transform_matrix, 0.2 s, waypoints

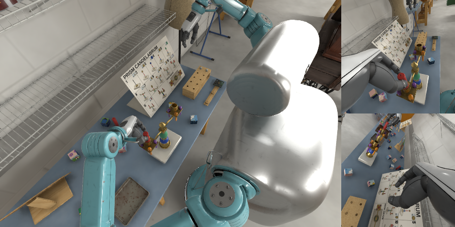R 479 -340 363, 0 -1 -100, 34 94 -1, 17, tips 15 25 124, 16 69 125, 7 44 74. L 394 155 305, -31 -27 -91, -68 73 2, 7, tips 16 -30 124, 16 -59 126, 6 -45 62. Base. Camera 145 347 875, 31 -46 -83, -85 -52 -3
right matrix: -0.941 0.338 0.001 0.479 0.338 0.941 -0.006 -0.340 -0.003 -0.005 -1.000 0.363; gripper: 0.017; thumb: 0.015 0.025 0.124; index: 0.016 0.069 0.125; middle: 0.007 0.044 0.074
left matrix: -0.661 -0.681 -0.315 0.394 -0.625 0.732 -0.271 0.155 0.415 0.017 -0.910 0.305; gripper: 0.007; thumb: 0.016 -0.030 0.124; index: 0.016 -0.059 0.126; middle: 0.006 -0.045 0.062
base: 0.000 0.000 0.000

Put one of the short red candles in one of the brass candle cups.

left matrix: -0.661 -0.681 -0.315 0.394 -0.625 0.732 -0.272 0.155 0.415 0.017 -0.910 0.305; thumb: 0.016 -0.029 0.124; index: 0.016 -0.060 0.126; middle: 0.006 -0.044 0.063
